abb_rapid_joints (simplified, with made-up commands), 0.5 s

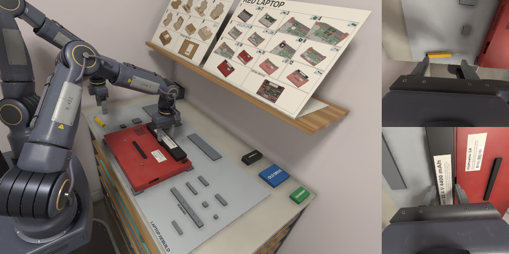R joints -57 67 -59 79 38 66 89, 516 3 69, 0 2 -100, -100 -1 0, 47. L joints -33 9 -48 121 -17 49 -3, 340 303 103, 0 0 -100, 1 -100 0, 80. Torso joints 457. Base. Camera 134 -632 620, 53 64 -55, 81 -58 10
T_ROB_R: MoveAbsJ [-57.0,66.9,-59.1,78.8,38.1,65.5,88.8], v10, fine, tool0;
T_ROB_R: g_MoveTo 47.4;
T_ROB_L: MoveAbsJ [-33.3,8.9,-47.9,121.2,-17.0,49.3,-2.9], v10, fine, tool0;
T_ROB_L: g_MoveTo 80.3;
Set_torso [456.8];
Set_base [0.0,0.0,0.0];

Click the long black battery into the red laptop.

T_ROB_R: MoveAbsJ [-57.2,68.2,-58.8,79.2,38.1,64.0,89.2], v30, fine, tool0;
T_ROB_R: g_MoveTo 37.5;
Set_base [0.0,-0.1,0.0];
